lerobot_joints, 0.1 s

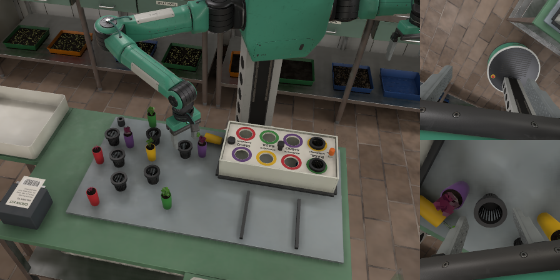R joints 90 82 -100 121 -95 82 11, 443 -431 91, 0 0 -100, 47 -88 0, 68. L joints 109 71 -77 126 -66 110 -119, 398 331 338, 0 0 -100, 0 -100 0, 110. Torso joints 658. Base. Camera 1403 -512 1110, -68 12 -73, 17 99 1
{"right_j1.pos": 90.1, "right_j2.pos": 82.5, "right_j3.pos": -99.7, "right_j4.pos": 120.7, "right_j5.pos": -94.8, "right_j6.pos": 81.7, "right_j7.pos": 10.7, "right_grip.pos": 62, "left_j1.pos": 108.5, "left_j2.pos": 70.8, "left_j3.pos": -76.6, "left_j4.pos": 126.3, "left_j5.pos": -65.7, "left_j6.pos": 110.5, "left_j7.pos": -119.3, "left_grip.pos": 100, "t1.pos": 658.5, "forward.pos": 0.0, "left.pos": 0.0, "turn_left.pos": 0.0}

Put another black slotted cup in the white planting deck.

{"right_j1.pos": 88.7, "right_j2.pos": 82.2, "right_j3.pos": -100.3, "right_j4.pos": 120.4, "right_j5.pos": -95.9, "right_j6.pos": 80.1, "right_j7.pos": 10.9, "right_grip.pos": 62, "left_j1.pos": 108.5, "left_j2.pos": 70.8, "left_j3.pos": -76.6, "left_j4.pos": 126.3, "left_j5.pos": -65.7, "left_j6.pos": 110.5, "left_j7.pos": -119.3, "left_grip.pos": 100, "t1.pos": 658.5, "forward.pos": -0.1, "left.pos": 0.1, "turn_left.pos": 0.0}
